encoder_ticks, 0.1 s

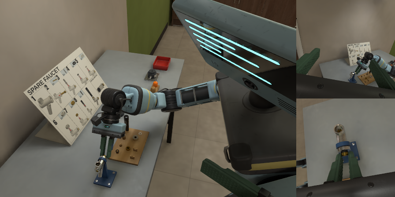R joints 72 19 -40 94 -111 91 -30, 531 -36 113, 7 57 -82, 99 -13 -1, 14. L joints 69 65 39 134 -73 85 18, 284 326 538, 80 -60 -7, -60 -79 -14, 110. Torso joints 453. Base. Camera 309 472 795, 10 -78 -62, -99 -14 1
2868,2259,1590,3115,786,3083,1710,14,2835,2792,2488,3573,1223,3015,2256,110,453,0,0,2048

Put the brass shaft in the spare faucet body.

2868,2257,1587,3114,784,3081,1712,28,2835,2791,2488,3573,1223,3016,2255,110,453,0,0,2048
